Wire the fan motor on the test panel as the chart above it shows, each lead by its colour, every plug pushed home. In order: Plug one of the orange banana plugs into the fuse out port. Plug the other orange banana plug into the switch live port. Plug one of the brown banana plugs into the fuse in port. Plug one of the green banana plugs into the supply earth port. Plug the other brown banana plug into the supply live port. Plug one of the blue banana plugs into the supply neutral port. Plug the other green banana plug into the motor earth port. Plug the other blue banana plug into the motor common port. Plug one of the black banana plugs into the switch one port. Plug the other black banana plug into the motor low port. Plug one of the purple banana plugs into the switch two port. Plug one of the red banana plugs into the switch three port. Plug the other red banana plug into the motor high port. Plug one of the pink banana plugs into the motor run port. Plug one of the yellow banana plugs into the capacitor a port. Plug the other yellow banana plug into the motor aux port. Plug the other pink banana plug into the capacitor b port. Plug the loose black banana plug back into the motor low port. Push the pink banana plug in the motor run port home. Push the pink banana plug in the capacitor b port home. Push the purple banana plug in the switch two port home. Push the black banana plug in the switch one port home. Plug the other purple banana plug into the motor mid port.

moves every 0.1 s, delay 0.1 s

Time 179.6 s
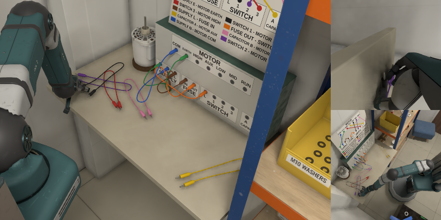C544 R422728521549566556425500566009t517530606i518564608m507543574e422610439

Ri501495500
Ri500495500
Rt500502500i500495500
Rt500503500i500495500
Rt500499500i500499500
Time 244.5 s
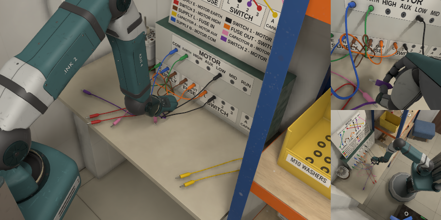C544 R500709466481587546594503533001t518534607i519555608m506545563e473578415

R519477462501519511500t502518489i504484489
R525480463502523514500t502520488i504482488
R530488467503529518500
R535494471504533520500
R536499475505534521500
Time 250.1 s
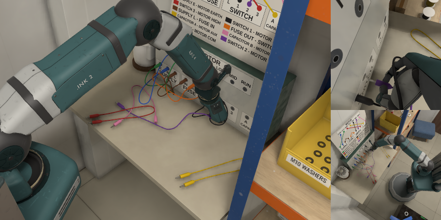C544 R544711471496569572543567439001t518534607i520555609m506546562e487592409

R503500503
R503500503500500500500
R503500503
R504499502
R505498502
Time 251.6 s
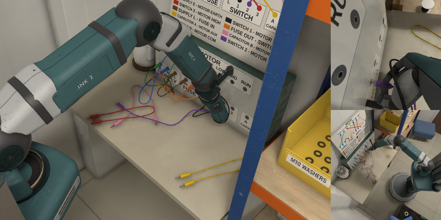C544 R547711474510560580537572442000t516535607i519555609m506545563e487592410

R501499500511511497500
R502498501507507498500
R504497503
R505497505
R506497506
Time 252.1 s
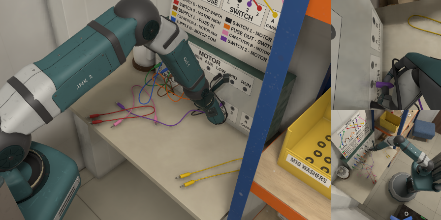C544 R548711475521550584533578446000t514535607i519555609m506545563e487592410

R507496506
R508496507
R509496508
R508497508
R506497506
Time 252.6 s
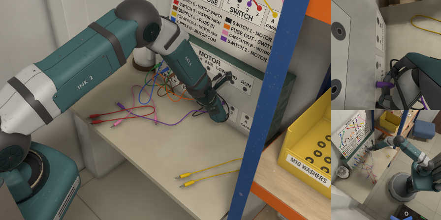C544 R550710476521550584532578446000t513535606i519556609m506545563e487594411

hold
R504498504
R502499502
R501499500
R499499499
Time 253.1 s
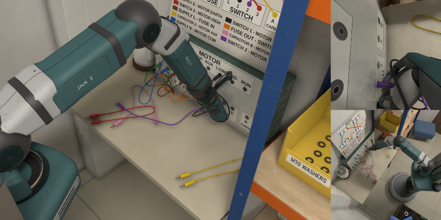C544 R550710476521549584533578446000t513535606i519556609m506545563e487593411

hold
R499500499500500500500
hold
hold
Ri504480485
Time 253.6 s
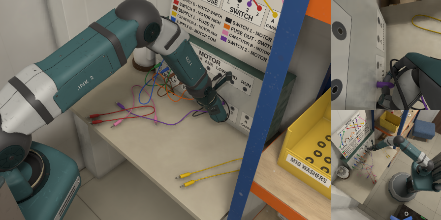C544 R550710476521549584533578446000t514535607i519556609m506545563e487593411

R500499499t506517490i503484488m500500502
Rt505506497i501495494m500500506
Rt504497500i499506498m500498508
Rt504495500i499508498m500500506
Rt502494501i499508500m500500504
Rt500496500i499504500m500500504
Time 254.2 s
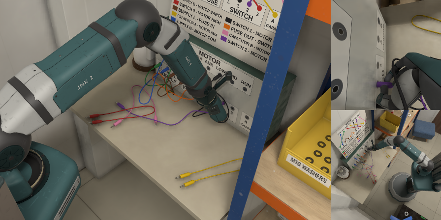C544 R550710476521549584533578446005t518532606i518562607m506543570e487593410

Rt500499500m500500505
Ri500499500m500501506
R498497495500501500500m500501506
R496494488
R494490480500502500500m500501502
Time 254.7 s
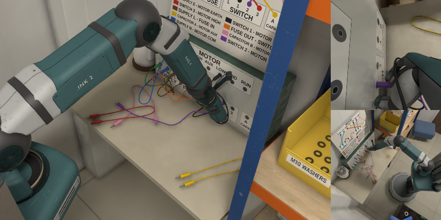C544 R549709475522549584532578446009t518530607i518564608m506543577e487591409

R492487475500502500500m500500501
R490486473500503500500
R488488473m500500499
R487489474500502500500
R487490475500502500500m500500498
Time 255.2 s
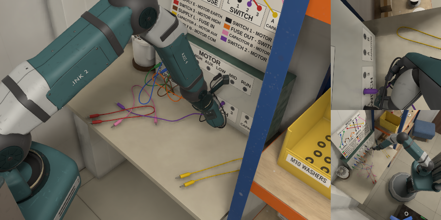C544 R545703462525549583531578445008t518530607i518563608m506543578e485579404

R489492479m500500498
R492494485500501500500m500500498
R496497491i500501501m500500498
R498499496
hold
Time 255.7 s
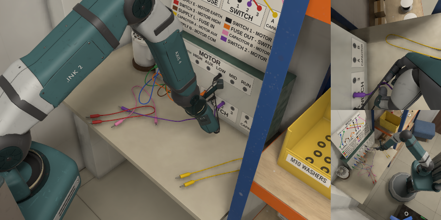C544 R541700454527549583530578445007t518530607i518562608m506543575e484574401

hold
Ri499503500
R499501501
R494499506500499501500
R489498513500497501500i499503500
R485495518500496500500
R484493520500495500500
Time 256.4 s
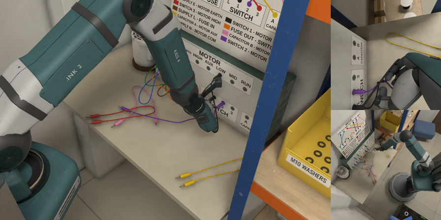C544 R537699458524549584531578445009t518530607i517565608m506543574e482574403

R483489518500495500500i500499500
R484485515500496500500i500498500
R485480512500497500500
R488478508500497500500
R489480506
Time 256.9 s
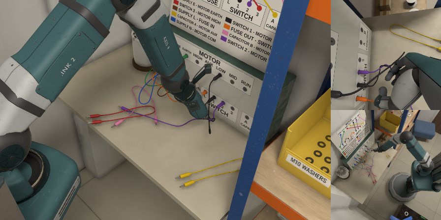C544 R530692464519549585534578447009t518530607i518564608m506543574e475567403

R492484504500498500500
R495491503
hold
hold
hold
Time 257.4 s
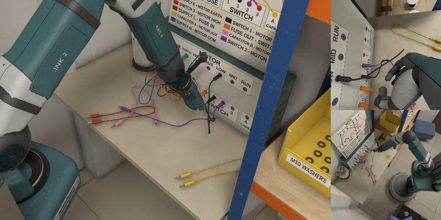C544 R527686466517549585536578448009t518530607i518564608m506543574e473564402

R492502496499494496500t500505500i501495500
R485504492498488492500
R482510492497480486500i501495500
R484515497495475481500i500495500
R488520503494472478500i500495500
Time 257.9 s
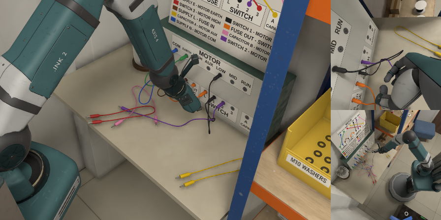C544 R521689463506551586557569455001t518535607i519559608m506543574e473565403

R491522508493472476500t499502500i500495500
R492524510492472475500t500502500i501495500
R493524510492473475500t500503500
R494528509491474474500t500503499
R493533509491476475500t500504499i500499499
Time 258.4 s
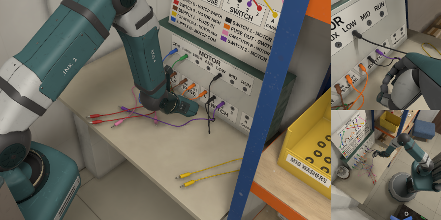C544 R516701467489563577594531488000t518537607i519552608m506543574e478579411

R493541507493481479500t500505499
R493546504495486484500t500504500
R495545501497491489500t500500499i500498499
R497538500498495494500t500501498i500496498m500500497
R499527500t501503497i501494497
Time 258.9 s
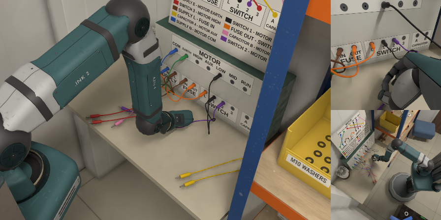C544 R513723469490574567599501513000t517540606i519552608m506543574e482601418

R500518499t501505497i501494496m500500497
R499509493500501500500i501494497m500500497
R498503486m500500497
R496502481500502500500m500500497
R496502480500502500500t500506497m500500497
